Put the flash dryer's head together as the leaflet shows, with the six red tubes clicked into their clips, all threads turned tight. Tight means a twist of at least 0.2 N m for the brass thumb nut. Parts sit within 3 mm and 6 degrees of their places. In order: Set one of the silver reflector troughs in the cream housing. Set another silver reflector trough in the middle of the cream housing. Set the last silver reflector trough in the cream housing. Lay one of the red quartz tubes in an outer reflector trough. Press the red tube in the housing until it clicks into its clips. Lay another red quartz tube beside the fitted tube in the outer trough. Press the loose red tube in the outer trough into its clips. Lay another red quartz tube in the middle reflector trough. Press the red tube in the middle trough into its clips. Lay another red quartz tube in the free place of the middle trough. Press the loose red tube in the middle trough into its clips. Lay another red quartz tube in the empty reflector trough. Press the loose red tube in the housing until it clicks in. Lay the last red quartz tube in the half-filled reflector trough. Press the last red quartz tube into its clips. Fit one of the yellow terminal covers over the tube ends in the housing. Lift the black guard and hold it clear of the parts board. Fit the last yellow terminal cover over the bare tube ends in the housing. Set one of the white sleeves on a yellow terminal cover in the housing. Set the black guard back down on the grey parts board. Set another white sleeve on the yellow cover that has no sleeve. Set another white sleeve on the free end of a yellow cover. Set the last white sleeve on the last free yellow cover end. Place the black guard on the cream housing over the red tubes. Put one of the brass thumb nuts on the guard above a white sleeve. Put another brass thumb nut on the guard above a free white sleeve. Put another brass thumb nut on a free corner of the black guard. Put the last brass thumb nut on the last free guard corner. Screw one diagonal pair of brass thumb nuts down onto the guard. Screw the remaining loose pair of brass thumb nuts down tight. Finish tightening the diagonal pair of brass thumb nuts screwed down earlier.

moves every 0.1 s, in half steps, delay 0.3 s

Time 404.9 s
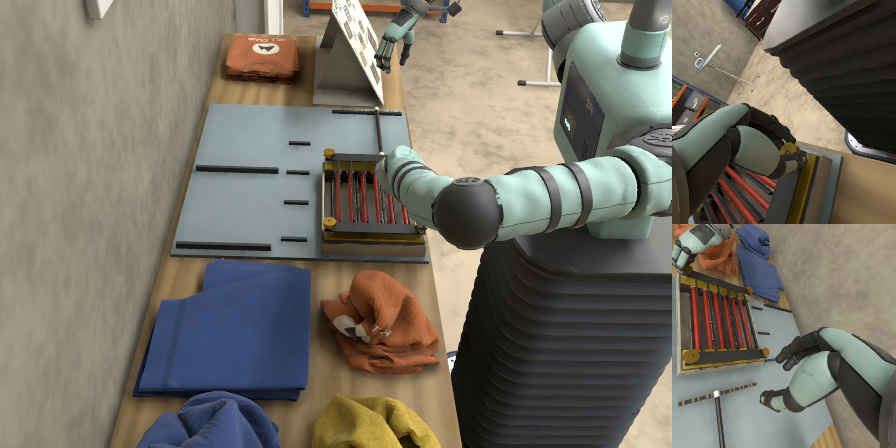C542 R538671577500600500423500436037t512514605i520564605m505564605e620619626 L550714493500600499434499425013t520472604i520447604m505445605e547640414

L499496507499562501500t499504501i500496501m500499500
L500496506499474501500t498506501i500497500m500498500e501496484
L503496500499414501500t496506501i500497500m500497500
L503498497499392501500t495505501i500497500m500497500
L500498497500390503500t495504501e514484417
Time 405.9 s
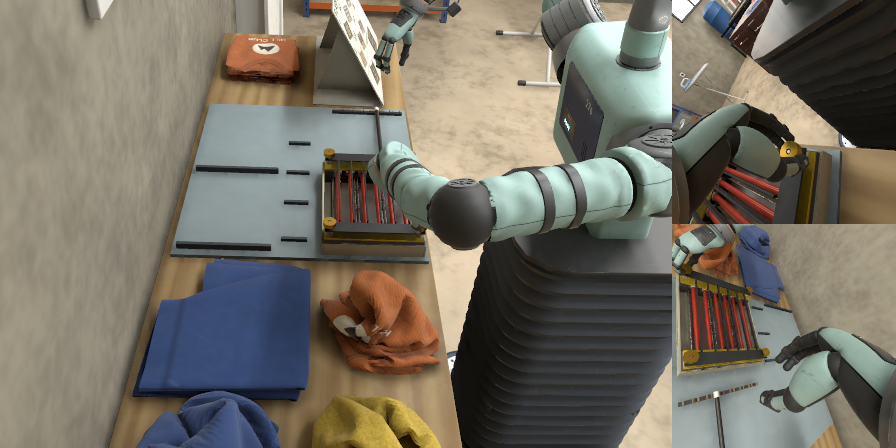C542 R538671577500600500423500436037t512514605i520564605m505564605e620619626 L549714494500600499437499422022t520477604i520443605m505441605e547640413

L500498497501454501500t494500500m500501500e498428534
L506496497500456500500t494497500i500504500m500505500
L508496500501456499500i500499500
L504498498501454501500m500505500e512594437
L498498496501452501500t500497499i500501500m500501499
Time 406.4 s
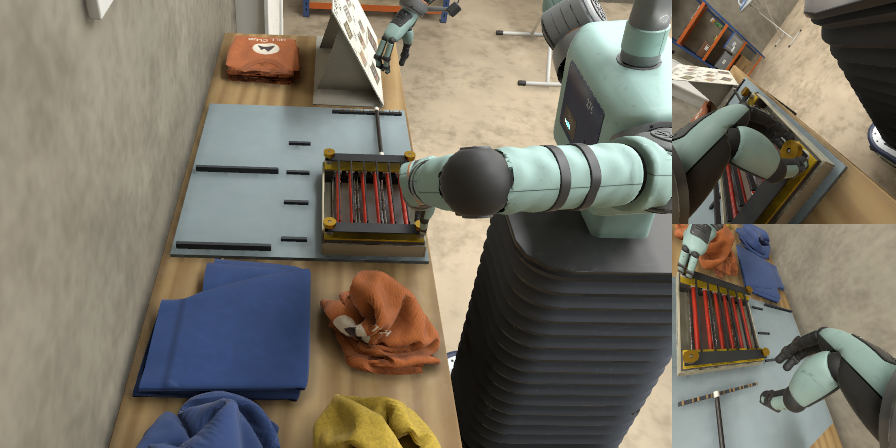C542 R538671577500600500423500436037t512514605i520564605m505564605e619619626 L549714494499600499487499401023t518478604i520442605m505441605e548624415

L497498497501456501500t501491498i499505499m500504498
L499496499500474500500t502486496i499508498m500509496
L503496500500496500500
L501498499500524500500t502486496i499508498m500509497
L501498499500546500500
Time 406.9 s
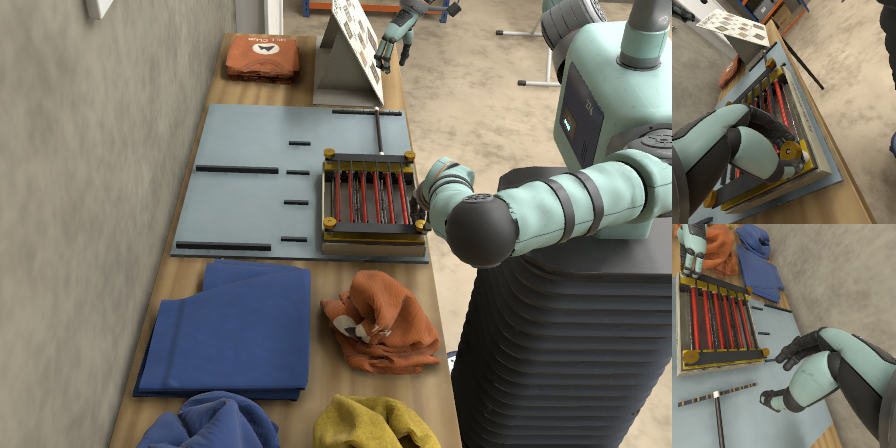C542 R538671577500600500423500436037t512514605i520564605m505564605e619619626 L550714494500600500529500404020t513476604i520443605m505443606e550640404

L504498498500558500500e485420551
L503498497500556500500t500488496i499505499m500507497e487420561
L499496499499550501500t499492497i499504499m500506498
L500496500500548503500t497490497i499505499
L504496498501550499500t495488496i499507498
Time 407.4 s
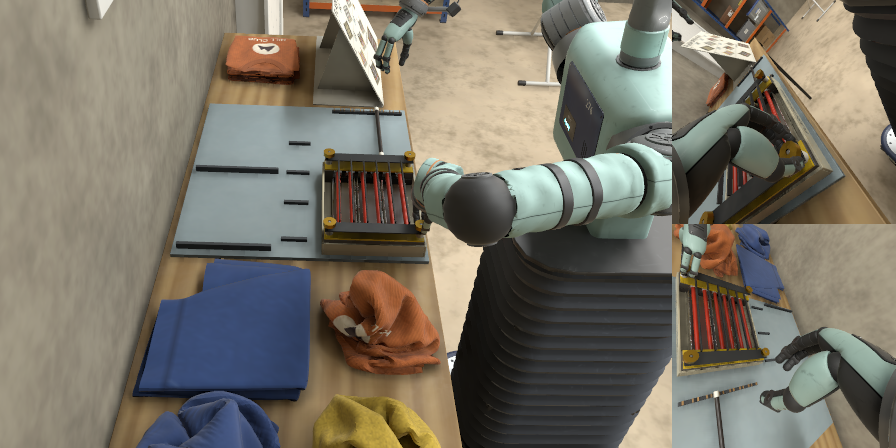C542 R538671577500600500423500436037t512514605i520564605m505564605e619619626 L550714494500600499503499400017t515474604i520445605m505444605e548630409

L501498496501550499500t494486495m500505498
L503498497500568500500t493487496
L504496498500594500500t491488496i499508498
L504496498500608500500t489490497e485536566
L500496500500610500500t494492498i500505499m500507498
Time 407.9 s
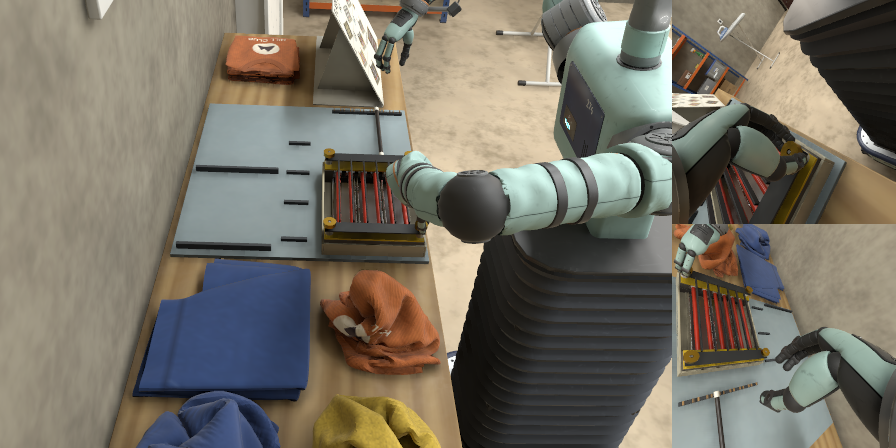C542 R538671577500600500423500436037t512514605i520564605m505564605e619619626 L549714494500600499458500409016t520474603i520444605m505446605e548636411

L497496503500610500500t495498500i500501500m500503499e486506597
L496496504500610500500t499503501i500497501m500499500
L497496506499578501500t499504500i500495500m500498500
L500496503499534501500t498505501i500496500m500497500
L503498500t497505501i500497500m500497500
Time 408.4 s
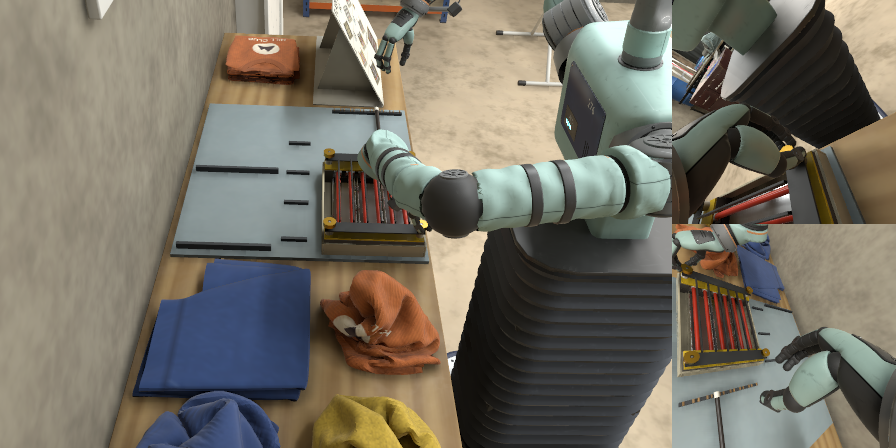C542 R538671576500600500423500436037t512514605i520564605m505564605e619619625 L550714493501600500400501492009t523469602i520449604m505446605e544644432

Lt496505501
Lt496502500i500501500m499500500
Lt497503500i500499500m500499500
L503498500499498501500m500499500
L501498501499470501500
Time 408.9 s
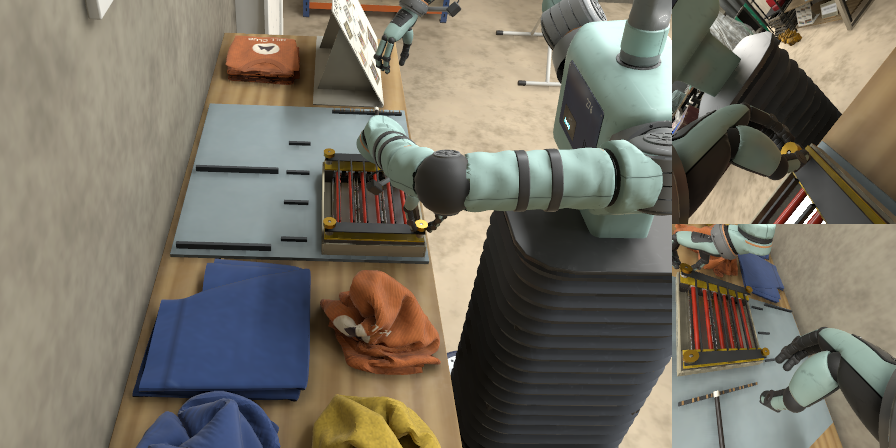C542 R538671577500600500423500436037t512514605i520564605m505564605e619619626 L550714494501600500402501517019t524475603i520443605m505442605e544644436

L501498499500434500500t499500500e501500452
L501498496501414501500t500499500
L501498496501408501500
L500498497500408500500t501498500e512492426
L500498497500408500500
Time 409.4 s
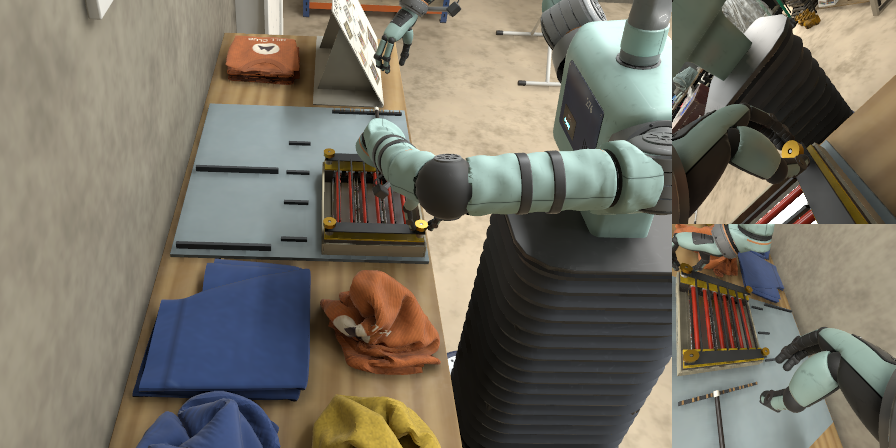C542 R538671577500600500423500436037t512514605i520564605m505564605e619619626 L550714494500600499401500485023t521478603i520442605m504441605e544644427

L501496499501408501500t498501500i500499500e513470441
L503498497501408501500t495503501
L501498496503424500500e505440486
L501496499503442500500
L500496500501452501500t498502500i500499500m501499500e498432531
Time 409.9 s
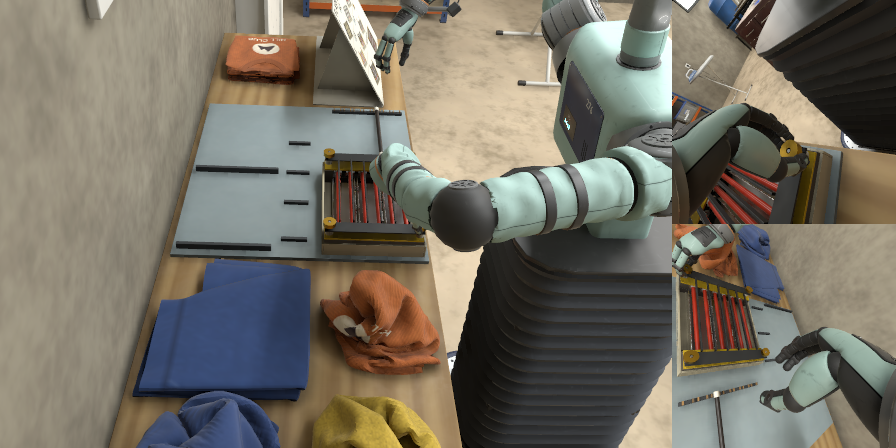C542 R538671577500600500423500436037t512514605i520564605m505564605e620619626 L549714494499600498448498415023t520477603i520442605m504441605e548637411

L504496498500458500500t498501500e501462517
L510498498500450497500t498502500
L506500497500430500500t498501500
L496496496503432503500t498496500i500503500m500504500
L494496497503462503500t498496500
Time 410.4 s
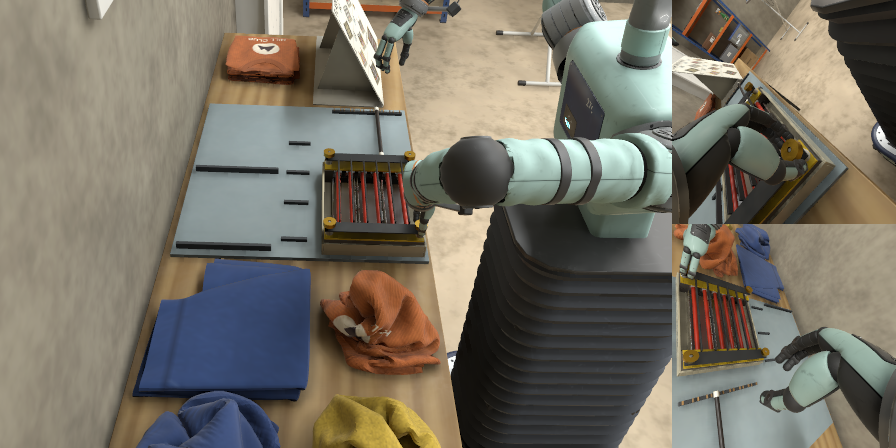C542 R538671577500600500423500436037t512514605i520564605m505564605e619619625 L549714494500600499493499400027t516480604i520441605m505440605e548624415

Li500503501m500501500
Lt499497500i500498500m500498500
Lt500497500i500498500
Li500502500m500502500
L500498497501508501500t501490497i499507499m500506499
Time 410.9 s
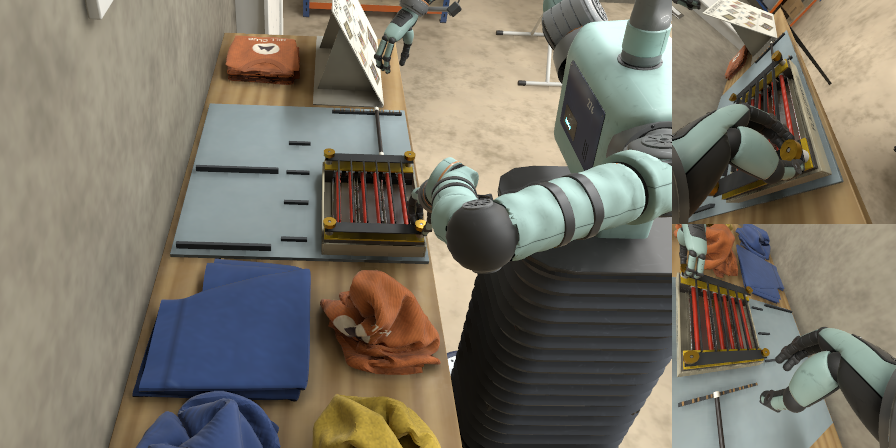C542 R538671577500600500423500436037t512514605i520564605m505564605e619619625 L549714494500600500533499406022t513477604i520442605m505442605e550641404

L501498499500524500500t502483494i499511497m499510497
L503498500500536500500t501488496i499508498m500506498
L503498500500538500500m500504499
L503498500500536500500t499489497m500503499e486428550
L506498500499534499500t498487496i499508498m500504499e487420567
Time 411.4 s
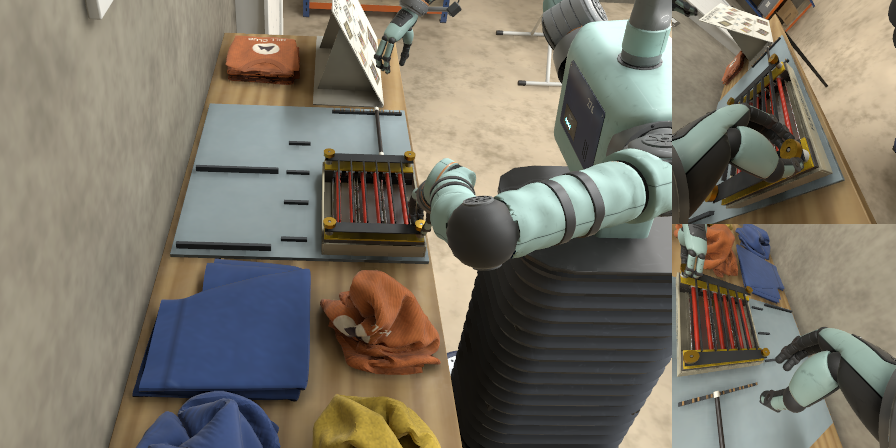C542 R538671577500600500423500436037t512514605i520564605m505564605e619619625 L549715493500600500525500403018t514475604i520443605m505445605e550638405

L506496500499532499500t497484495i499509498m500505498e493430570
L500498500500532500500t497483494m500506498e496494519
L500498500500534503500
L501498499501538501500t495483494
L501498499501540499500t494483493
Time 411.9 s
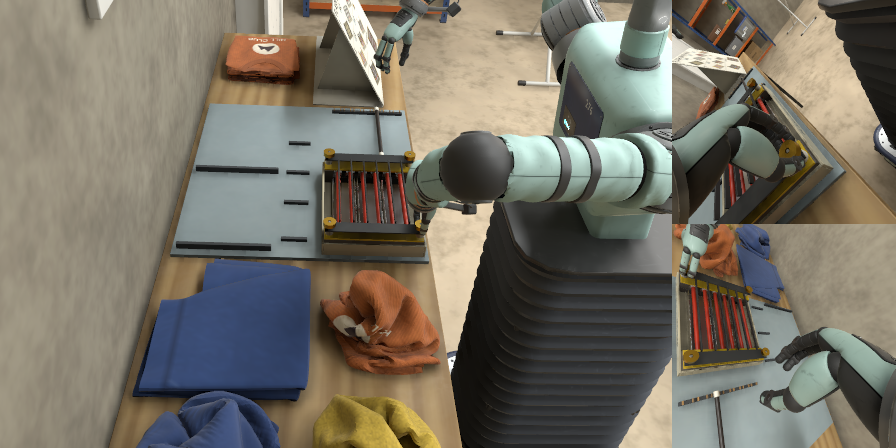C542 R538671577500600500423500436037t512514605i520564605m505564605e620619626 L550715494501600499493499400018t516475604i520444605m505445604e547621418

L501498499501530499500
L503498500500514500500t491484494i499509497m501505498
hold
Lt489484494
hold
